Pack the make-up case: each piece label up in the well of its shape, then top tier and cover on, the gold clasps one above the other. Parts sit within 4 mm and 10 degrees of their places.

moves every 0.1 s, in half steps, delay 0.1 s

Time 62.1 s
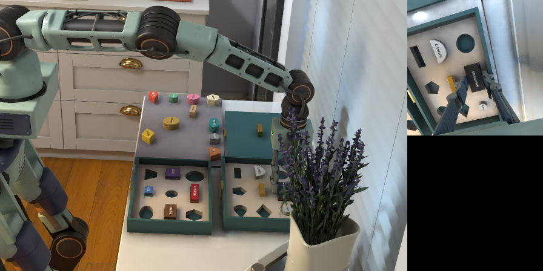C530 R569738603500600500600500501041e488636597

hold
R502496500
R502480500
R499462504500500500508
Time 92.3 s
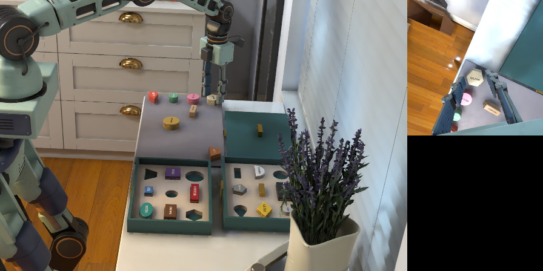C530 R525739729500600500565500424052e470632672

hold
hold
hold
hold
R500496500500500500495
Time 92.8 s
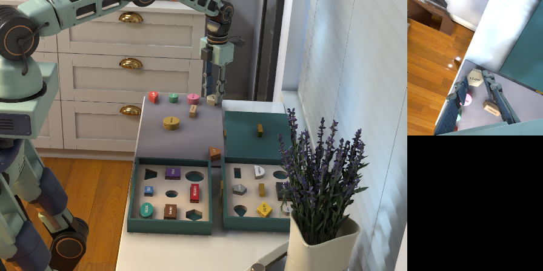C530 R525739730500600500565500424037e470633672

R500478500
R498460498
R498446483
R498444465500502500500
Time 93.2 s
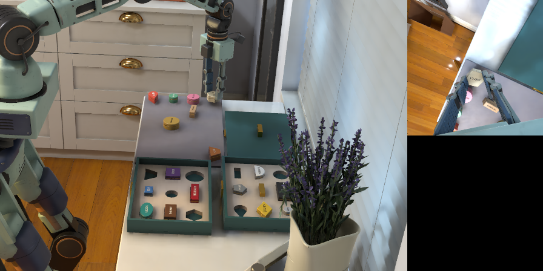C530 R525734729500600500565500424037e470626670

R496460436
R491480410500502502500
R491492393500504502500
R492496390
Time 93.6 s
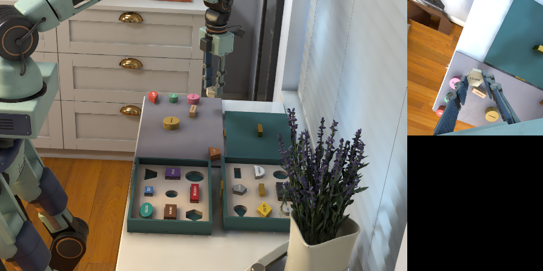C530 R524726713501600501564500423037e470609659

R491500392498502502500
R491500393498504502500
R489500391e502458437
R490500389500504502500
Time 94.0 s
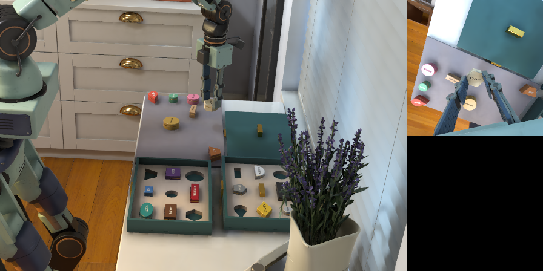C530 R522726690500600500562500421037e470598645

R491500392500504500500
R491500392498504500500
R491500392498504502500
R492500390500506502500
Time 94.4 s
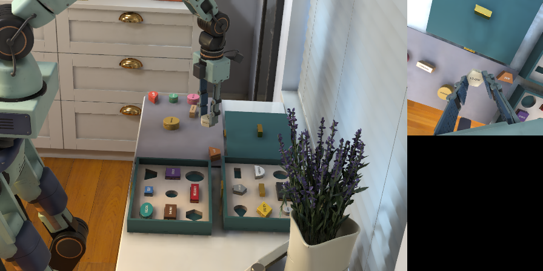C530 R519726666501600500560500420037e469591632

R492500390
R491500392498504500500
R491500392498504502500
R491500392498504502500
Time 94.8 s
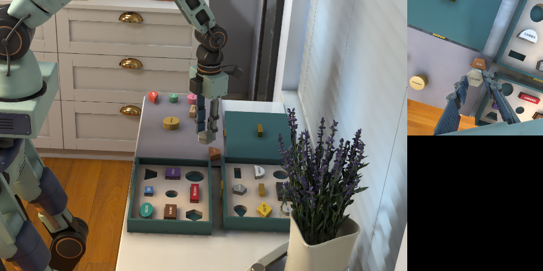C530 R517726642500600500557500418037e467587619

R489500391500504502500
R491500392500504500500
R491500392498504500500
R491500392498504500500
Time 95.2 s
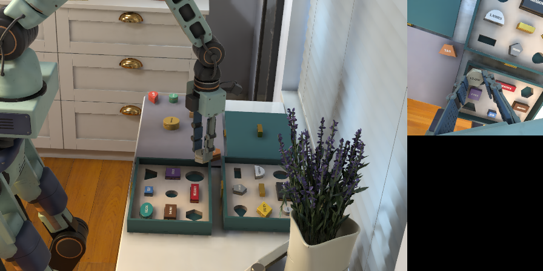C530 R515726621500600501555501416037e465585609

R489500391500504500500
R491500392500504500500
R491502392498504500500
R491506393
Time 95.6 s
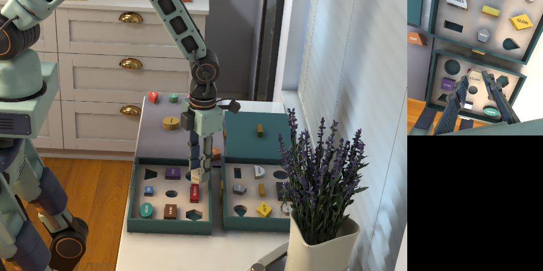C530 R513726595500600501552500414037e461585593

R493518412500502500500
R496530436500502500500
R498534465
R499528485
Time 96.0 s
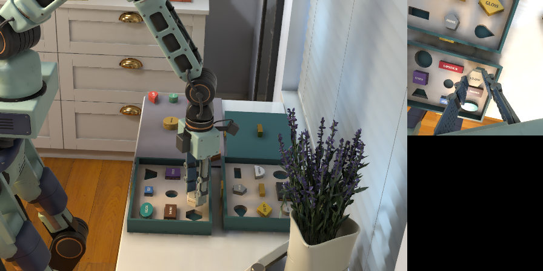C530 R512731578500600501550501414037e462590584

R498516498
hold
hold
hold
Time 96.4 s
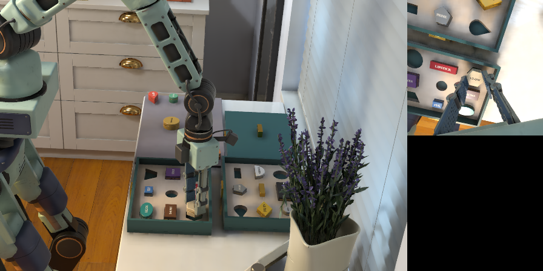C530 R511734577500600500550500414037e463591584

hold
R500504500
R500506500
R500508500
R500508500
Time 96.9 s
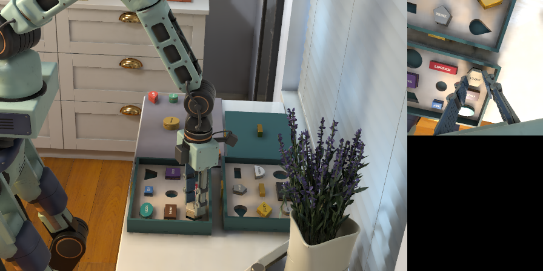C530 R511735577500600500550500414037e463592584

R500510500
R502510500
R502508500
R500508500
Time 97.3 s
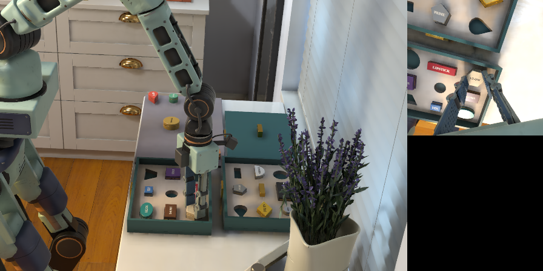C530 R512737577500600500550500414037e464593584

R500510500
R500508500
R500504500
hold
